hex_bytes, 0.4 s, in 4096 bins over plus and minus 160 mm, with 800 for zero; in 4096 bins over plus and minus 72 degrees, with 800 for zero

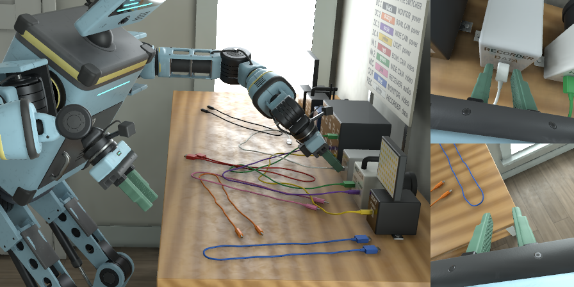R -113 526 1158, 70 71 -12, -18 0 -98, 30. L 364 630 1668, 71 71 0, 2 -2 -100, 28. Base. Camera 679, 1 33 94, 100 -4 0

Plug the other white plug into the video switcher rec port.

800800800800800800B977FD7E56187F47F7813BF6800800800
